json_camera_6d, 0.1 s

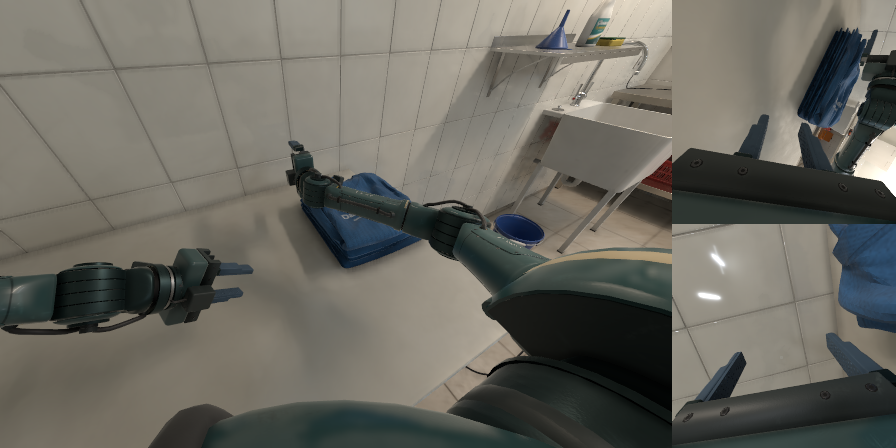R -118 -177 711, -36 -49 79, 6 83 55, 110. L -185 110 463, 52 13 85, 43 -89 -13, 41. Base. Head -28 40. Camera 1296, 0 -77 -64
{"right": {"position": [-0.118, -0.177, 0.711], "rotation": [0.931, -0.248, 0.269, 0.063, 0.833, 0.550], "gripper": 0.110}, "left": {"position": [-0.185, 0.110, 0.463], "rotation": [-0.738, -0.435, 0.516, 0.434, -0.891, -0.131], "gripper": 0.041}, "base": [0.000, 0.000, 0.000], "head": [-0.489, 0.698]}

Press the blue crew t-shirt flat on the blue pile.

{"right": {"position": [-0.118, -0.174, 0.698], "rotation": [0.930, -0.248, 0.270, 0.063, 0.833, 0.549], "gripper": 0.110}, "left": {"position": [-0.185, 0.110, 0.463], "rotation": [-0.738, -0.433, 0.517, 0.432, -0.892, -0.130], "gripper": 0.041}, "base": [0.000, 0.000, 0.000], "head": [-0.488, 0.698]}
